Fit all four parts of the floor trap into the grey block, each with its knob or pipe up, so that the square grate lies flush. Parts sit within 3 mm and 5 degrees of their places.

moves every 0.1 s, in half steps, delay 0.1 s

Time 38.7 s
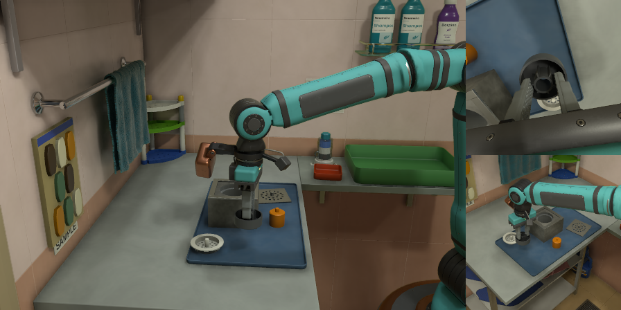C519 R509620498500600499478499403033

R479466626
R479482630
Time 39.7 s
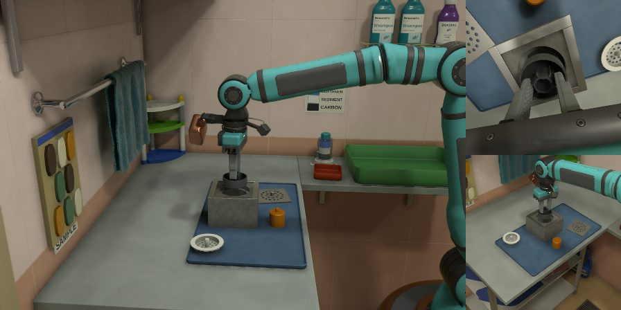C519 R502616543500600499478499402033

hold
R502498498
hold
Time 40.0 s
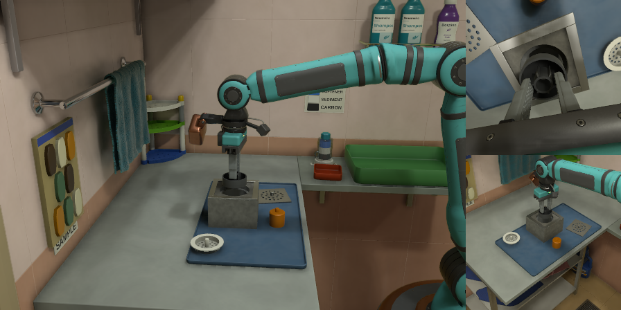C519 R502616543500600500478500402033

hold
hold
R502498498
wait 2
R502512498
R502524498
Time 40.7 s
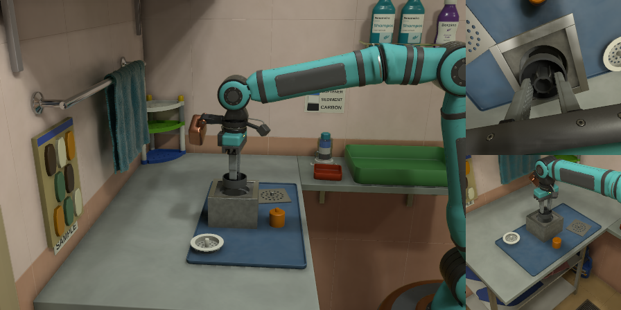C519 R502617543500600500478500402033

R500536498
R500534498
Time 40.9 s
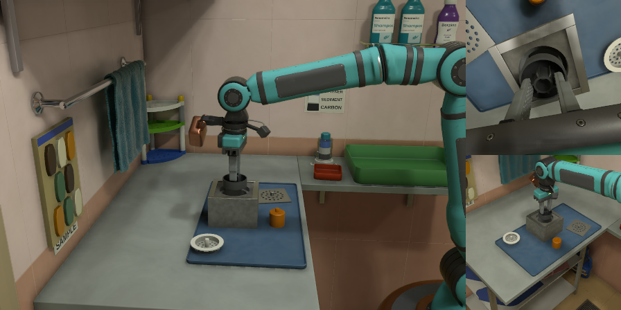C519 R502618543500600500478500402033

R502530498
R502526498
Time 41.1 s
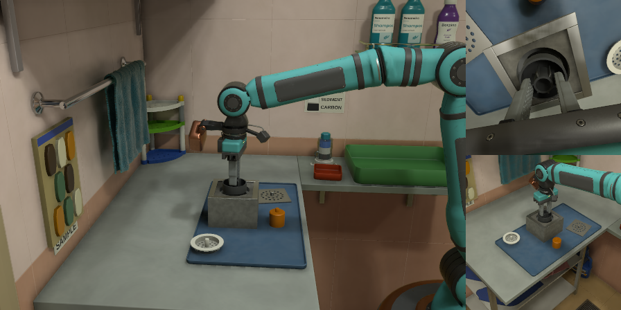C519 R502623543500600500478500402033

R502528500
R502536500
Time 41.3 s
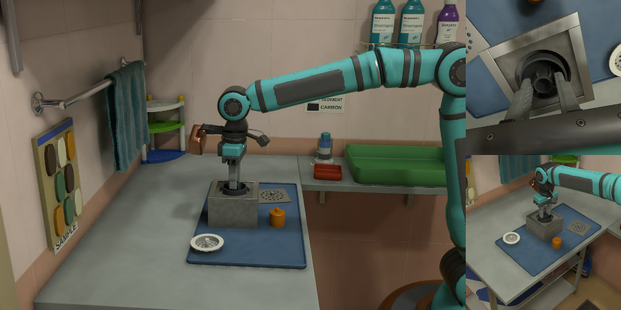C519 R502625543500600500478500402033

R502548500
R502554500
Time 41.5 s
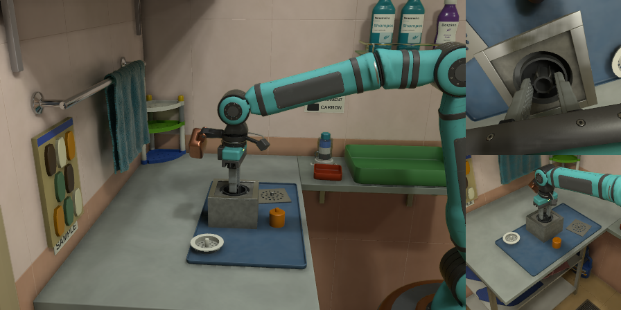C519 R502627543500600500478500402033

R500554500
R502550500
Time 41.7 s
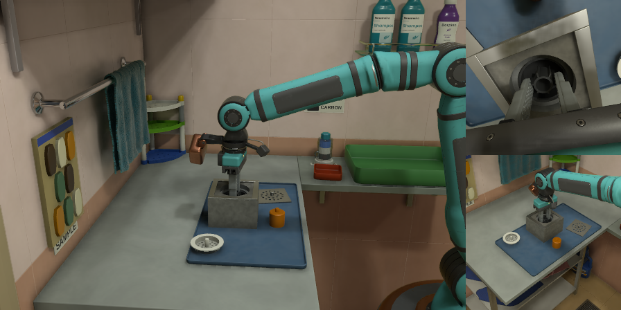C519 R502632543500600500478500402033

R502538498
R502528498
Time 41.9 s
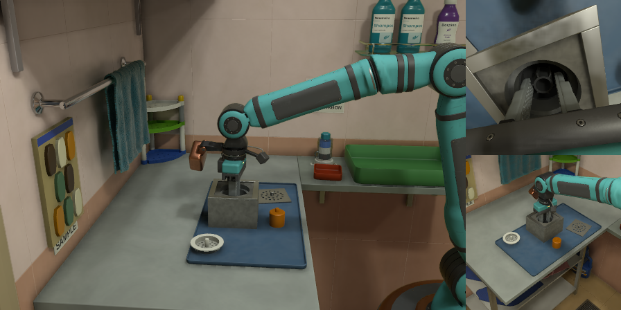C519 R502637543500600500478500402033

R502514498
hold
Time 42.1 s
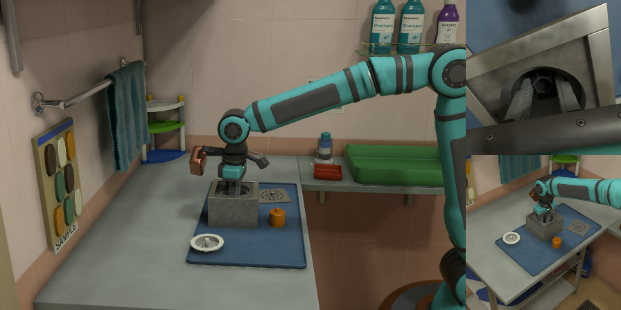C519 R502640543500600500478500402033

R502500500
hold
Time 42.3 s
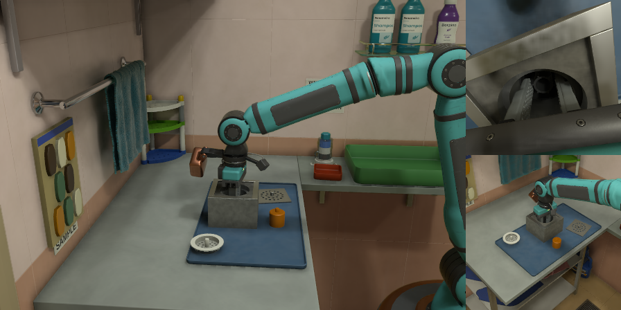C519 R502641543500600500478500402033

hold
R502500500500500500510
R500500500500500500503
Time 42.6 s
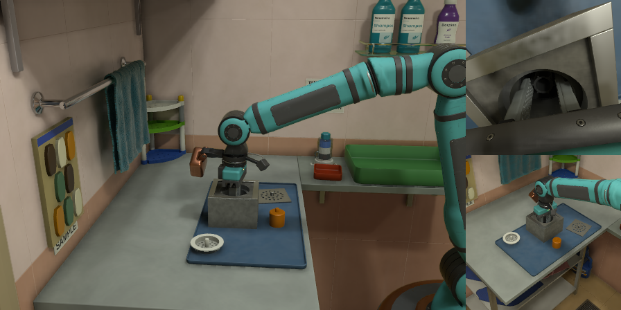C519 R502641543500600500478500402033

hold
R502496500
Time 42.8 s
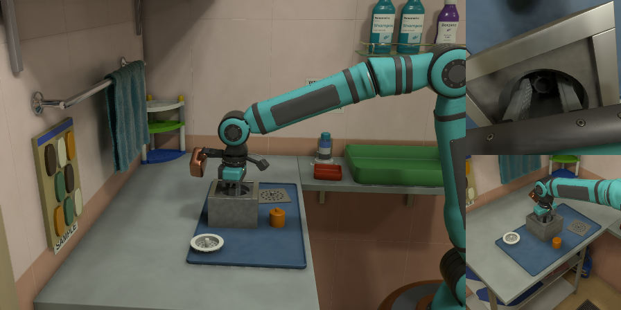C519 R502641543500600500479500402036

R502488500
R502476500
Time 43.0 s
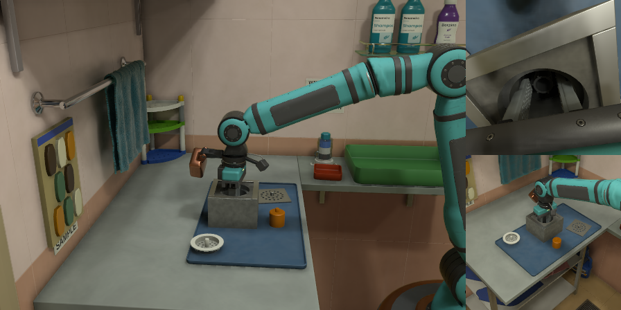C519 R502641543500600500478500402036

R502456498
R502428498
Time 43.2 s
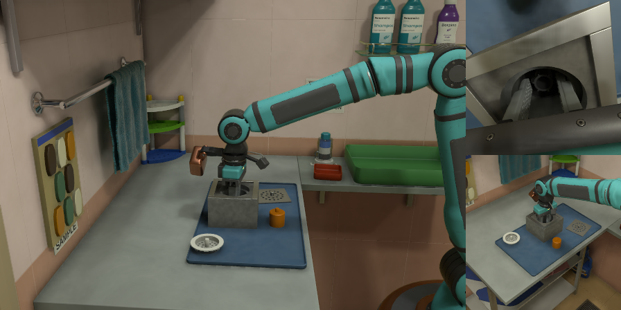C519 R502639543500600500478500402036

R506410497
R513408496
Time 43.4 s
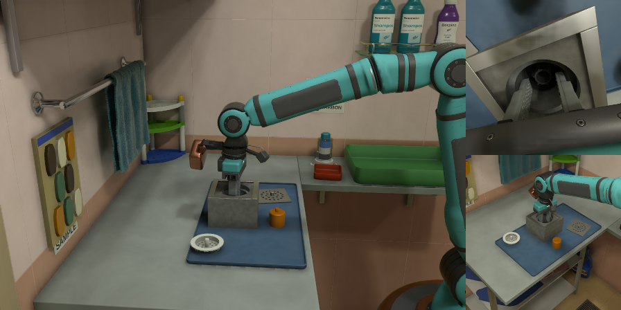C519 R502633543500600500478500402036

R536428489
R568454477
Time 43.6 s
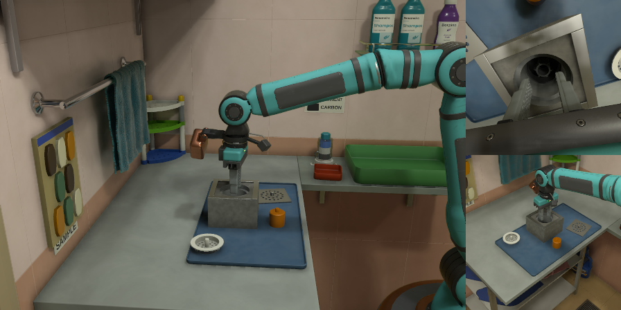C519 R503625542500600500478500402036

R597480464
R616496459
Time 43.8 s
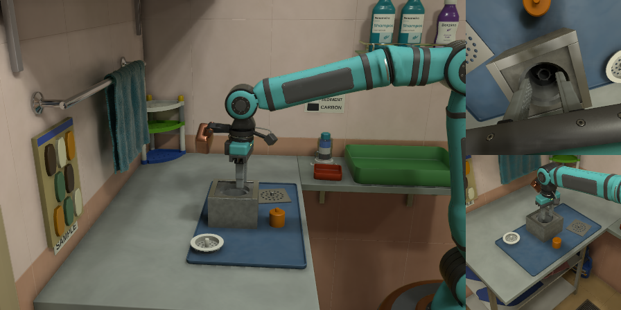C519 R509622540500600500478500402036

R614518458
R602538463
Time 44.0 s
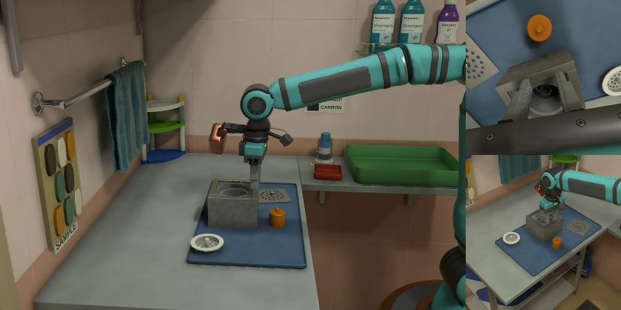C519 R519622537499600500478500402036

R576548472
R546548484
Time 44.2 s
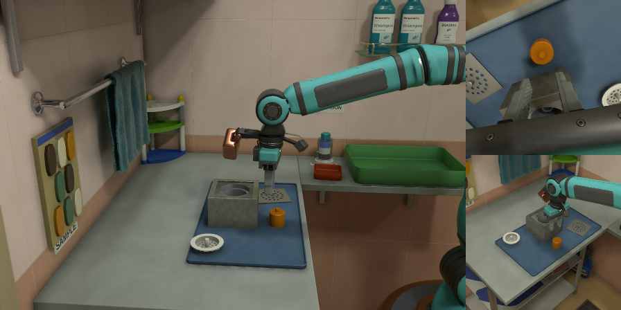C519 R527625533499600500478500402036

R523534493
hold
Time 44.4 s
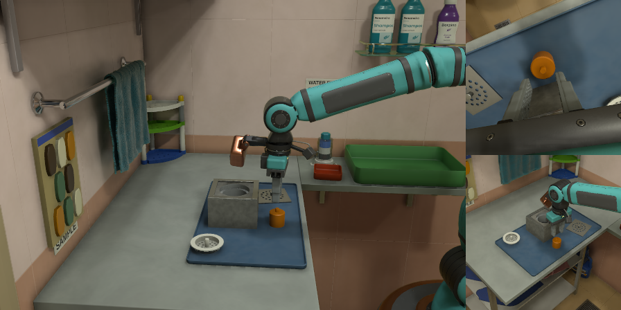C519 R531629532499600500478500402036

hold
hold
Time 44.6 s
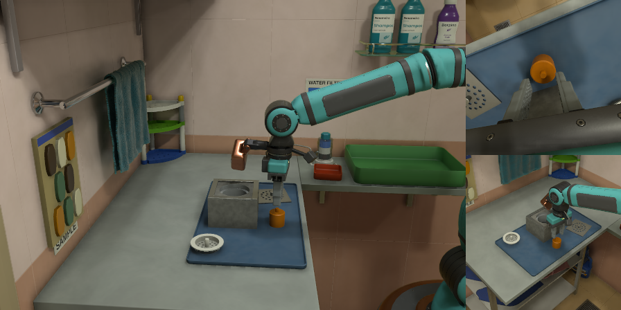C519 R531631532500600500478500402036

hold
R500508500
R500518500
R500526500
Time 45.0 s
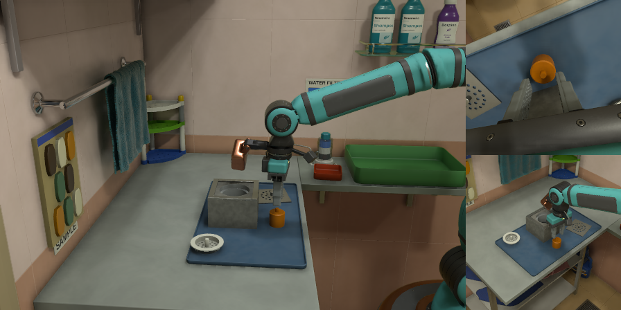C519 R531631532500600500478500402036

R502526500
R502524500
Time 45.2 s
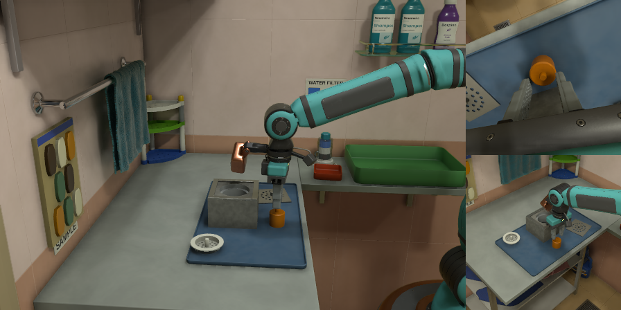C519 R531634532500600500478500402036

R504522501
R502514500
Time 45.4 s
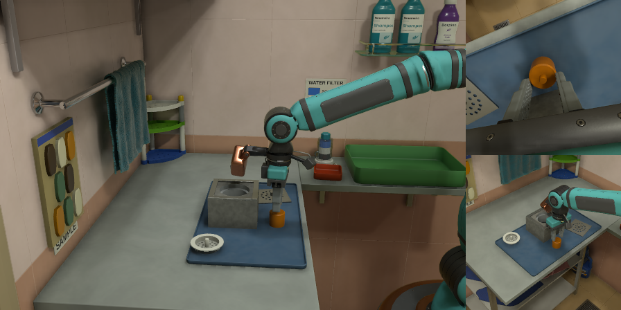C519 R531637532500600500478500402036

hold
hold
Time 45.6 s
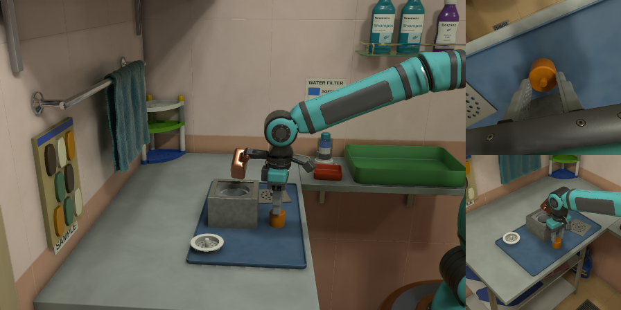C519 R531638532500600500478500402036

hold
R502498500500500500464
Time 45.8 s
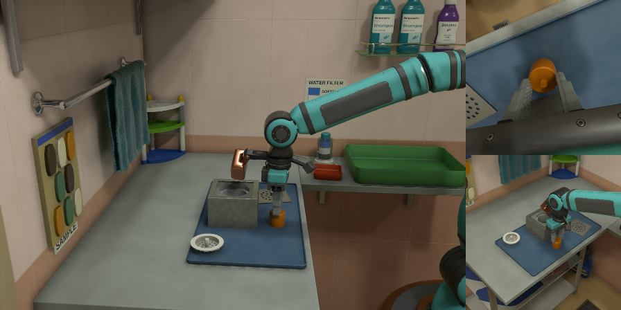C519 R531638532500600500478500402036

hold
hold
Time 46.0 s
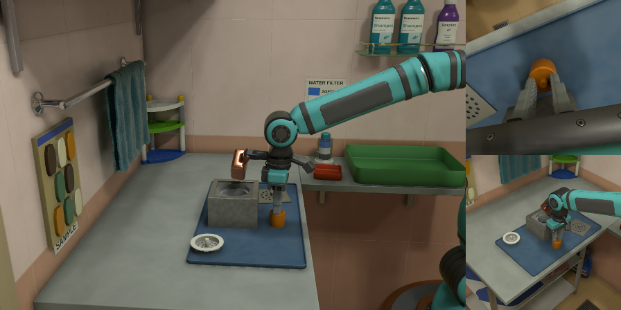C519 R531638532500600500478500402011

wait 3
R500490500
R500478500
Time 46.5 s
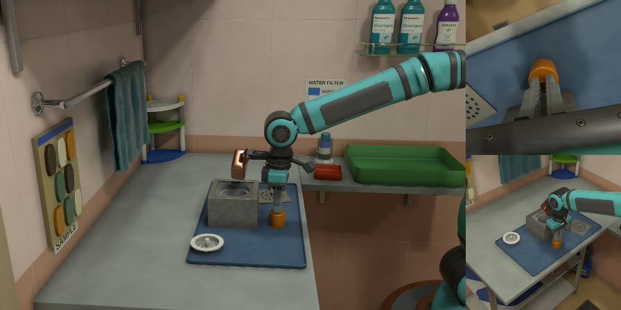C519 R531638532500600500478500402009

R502456498
R502432498
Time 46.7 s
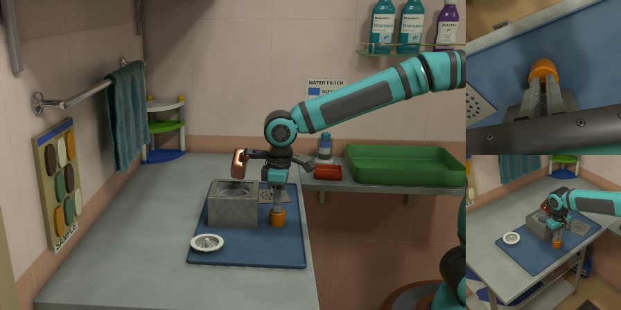C519 R531637532500600500478500402009

R500406500
R494390503
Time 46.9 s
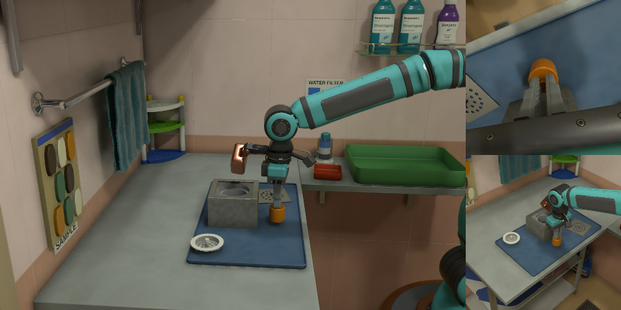C519 R531632532500600500478500402009

R476392511
R451410520
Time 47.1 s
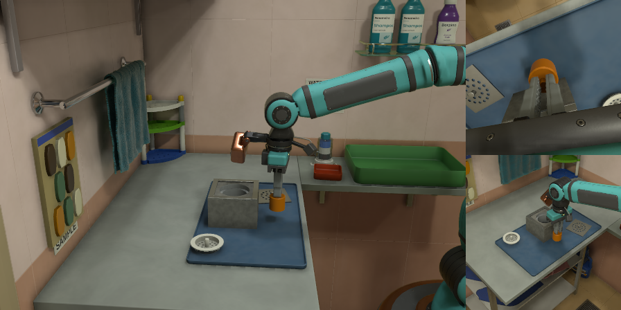C519 R531623532500600500478500402009

R423438530
R400468537
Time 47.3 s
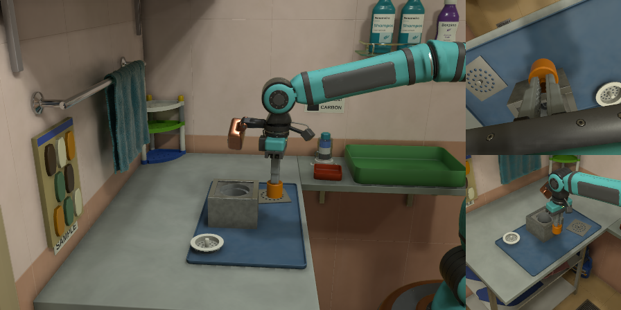C519 R528615533499600500478500402009

R394488541
R396500539
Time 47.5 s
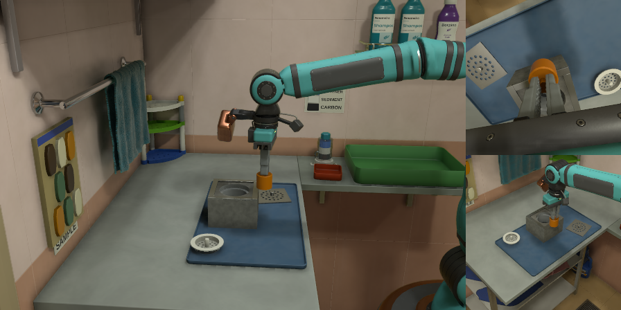C519 R520611536500600500478500402009

R415506531
R441508523
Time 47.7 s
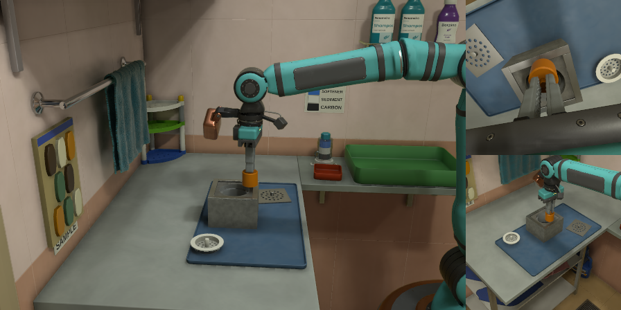C519 R510611540500600499478500402009

R466508514
R487506506
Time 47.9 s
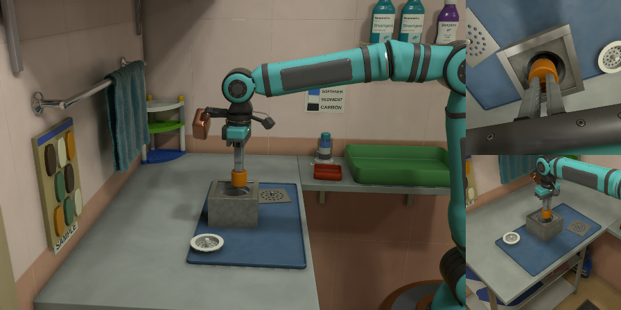C519 R504612542500600499478500402009

hold
hold
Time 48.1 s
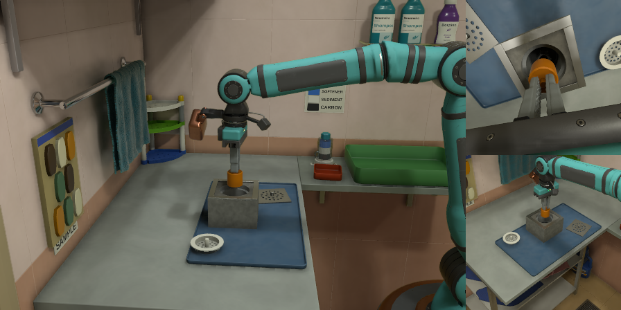C519 R502613543500600500478500402009

hold
R500510498
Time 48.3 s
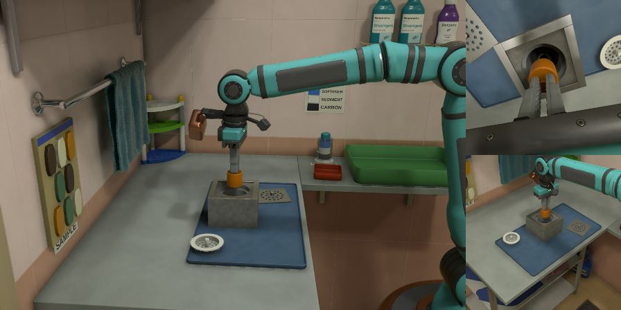C519 R502613543500600500478500402009

R500526498
R500548498
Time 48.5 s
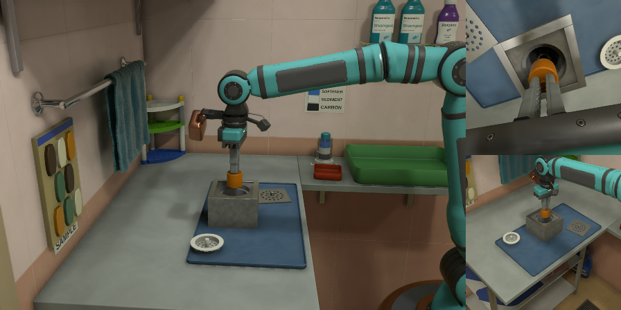C519 R502615543500600500478500402009

R502562498
R502560498
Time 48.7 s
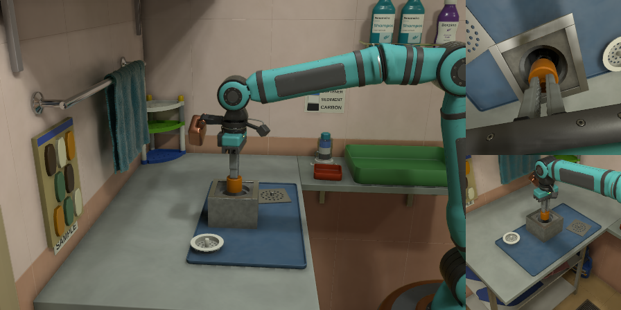C519 R502618543500600500478500402009

R502550500
R502536500
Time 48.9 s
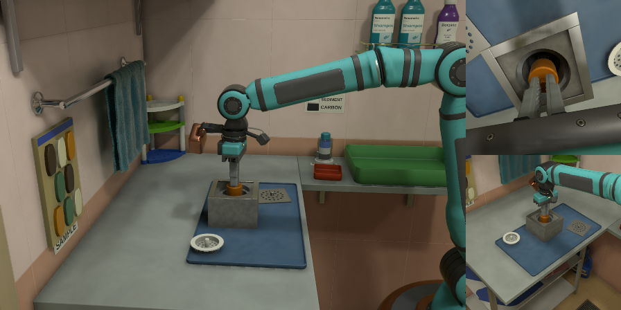C519 R502624543500600500478500402009

R502528500
R502524498
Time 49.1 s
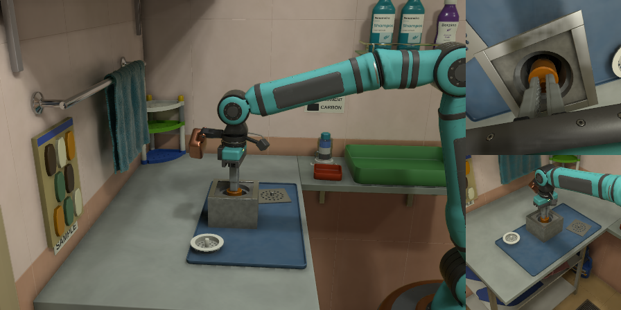C519 R502627543500600500478500402009

R502524500
R502528500
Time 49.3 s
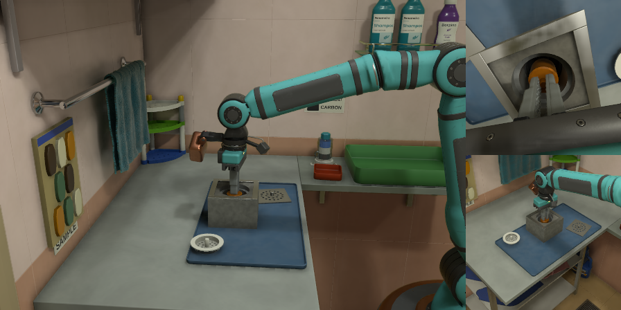C519 R502629543500600500478500402009

R502532500
R502530498
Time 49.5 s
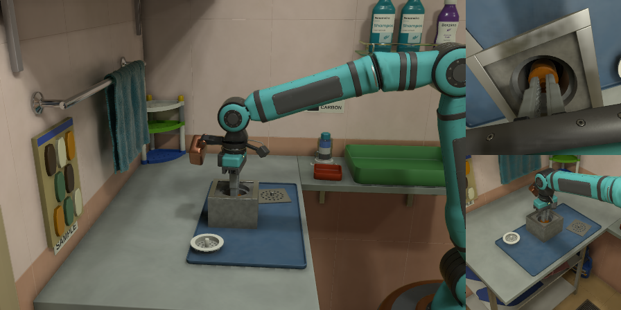C519 R502632543500600500478500402009

R500524498
R502512500
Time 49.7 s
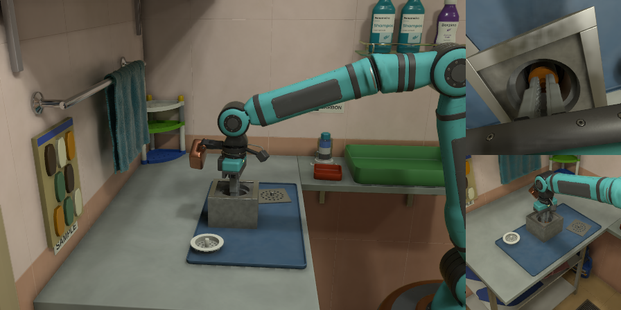C519 R502635543500600500478500402009

R502504500
hold
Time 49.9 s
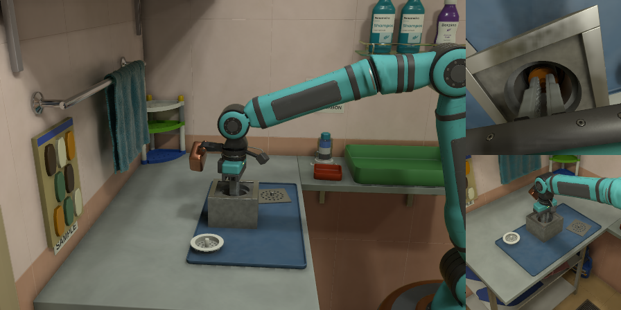C519 R502636543500600500478500402009

hold
R502498500500500500521
hold
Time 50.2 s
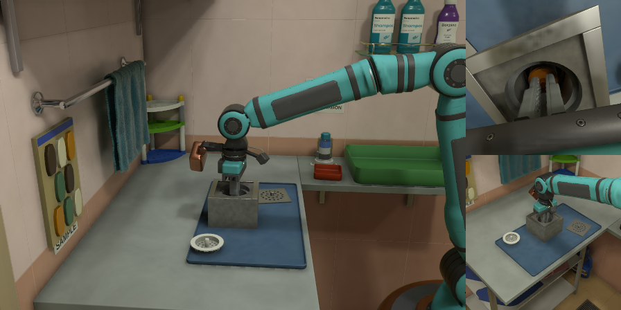C519 R502636543500600500478500402009

hold
hold
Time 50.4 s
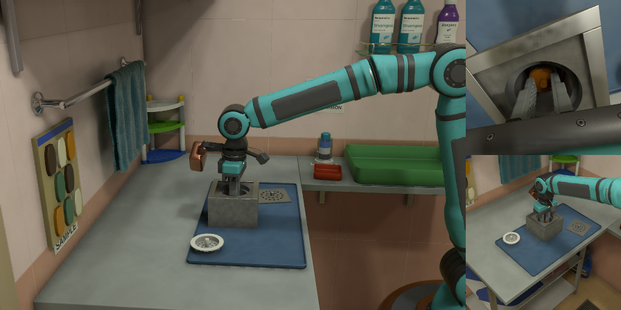C519 R502636543500600500478500402031

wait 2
R502494498
R502484498
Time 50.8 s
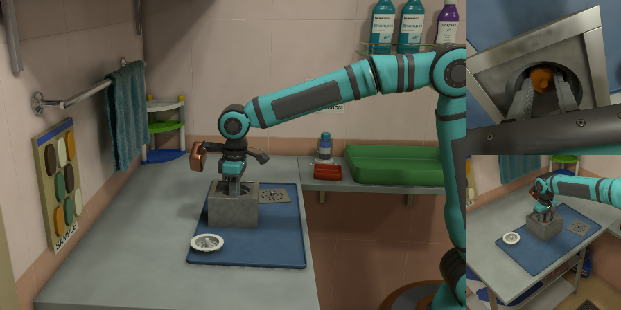C519 R502636543500600500478500402030

R502470498
R500446498
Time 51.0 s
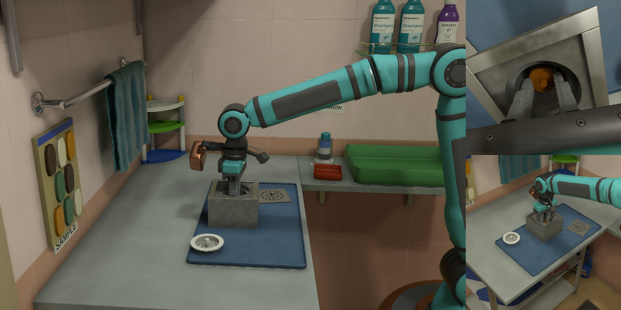C519 R502635543500600500478500402030

R497428492
R486424468
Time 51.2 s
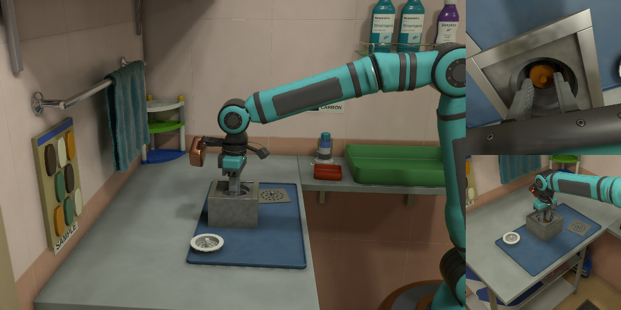C519 R502631543500600500478500402030

R476438438
R464462409
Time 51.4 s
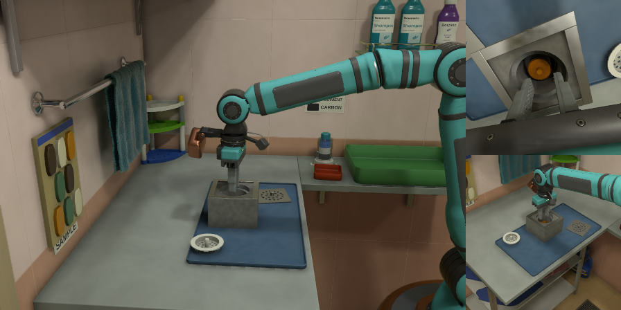C519 R500624540500600500478500402030

R455482393
R454500385
